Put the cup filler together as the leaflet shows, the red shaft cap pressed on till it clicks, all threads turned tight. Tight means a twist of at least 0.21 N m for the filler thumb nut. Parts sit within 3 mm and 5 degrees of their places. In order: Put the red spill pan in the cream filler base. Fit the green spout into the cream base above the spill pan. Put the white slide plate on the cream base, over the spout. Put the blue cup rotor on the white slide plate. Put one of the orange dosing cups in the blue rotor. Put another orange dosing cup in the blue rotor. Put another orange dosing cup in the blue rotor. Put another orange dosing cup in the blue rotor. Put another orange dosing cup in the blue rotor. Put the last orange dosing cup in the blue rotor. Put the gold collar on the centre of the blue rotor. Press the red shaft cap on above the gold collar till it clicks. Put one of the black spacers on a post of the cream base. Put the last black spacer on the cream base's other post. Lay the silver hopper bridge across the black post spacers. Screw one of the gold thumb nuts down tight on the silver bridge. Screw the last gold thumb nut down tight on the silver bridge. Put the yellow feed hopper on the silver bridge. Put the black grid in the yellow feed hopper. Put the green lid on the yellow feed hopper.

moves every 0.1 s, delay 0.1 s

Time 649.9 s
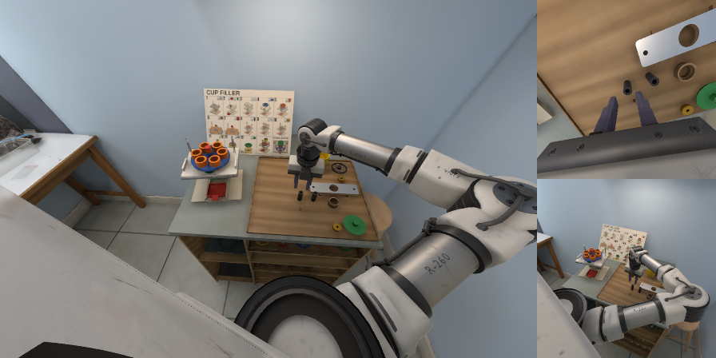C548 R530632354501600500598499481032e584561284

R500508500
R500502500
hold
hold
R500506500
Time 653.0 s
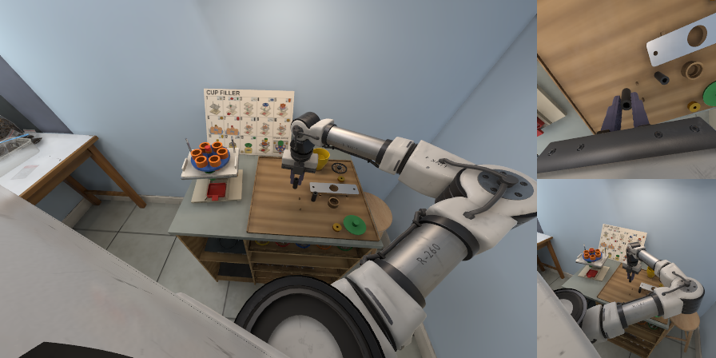C548 R518621360501600500597499478017e577555293

R462465520500502500500
R461466520500503500500
R461467520
R461468520500502500500
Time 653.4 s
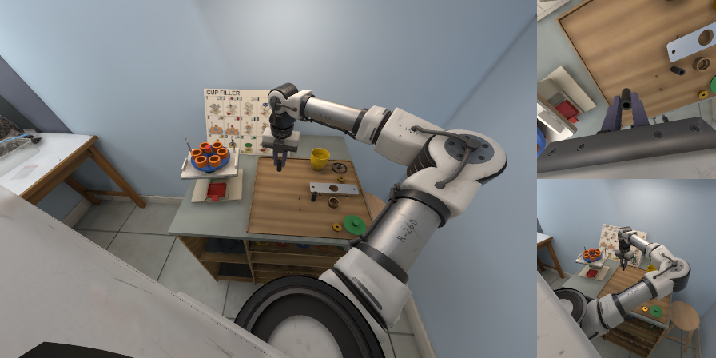C548 R504608368501600499597499474017e565548305

R460469521500502500500
R460470521500503500500
R459471521
R459472521501502500500
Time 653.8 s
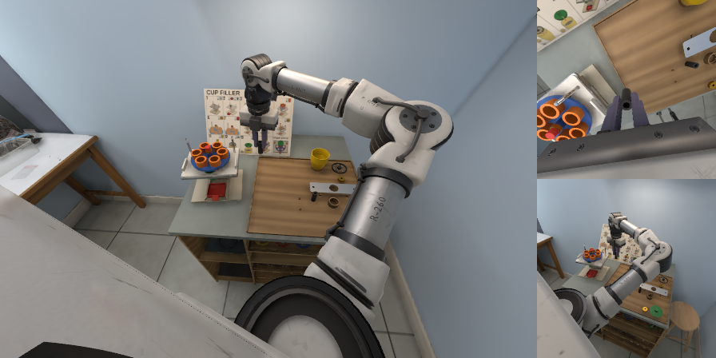C548 R487595377501600499596499471017e548543316

R460475520501502500500
R462480519500502500500
R467488517500502500500
R474496514
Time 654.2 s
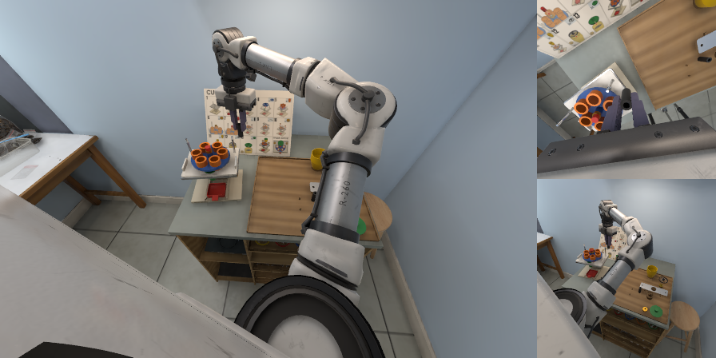C548 R469585386501600499595498468017e530541323

R485505508
R495510503
R500508501
hold
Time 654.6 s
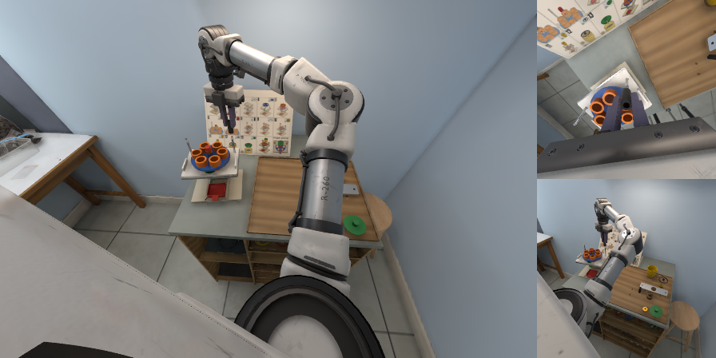C548 R465587388501600499595499468017e526542325

hold
hold
R500501499
R500503498
R500504498
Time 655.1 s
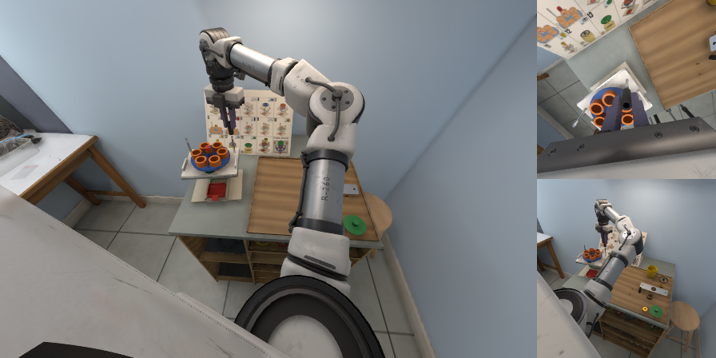C548 R465588388501600499595499468017e527543325

R500504499
R500504500
R500504501
R500504501
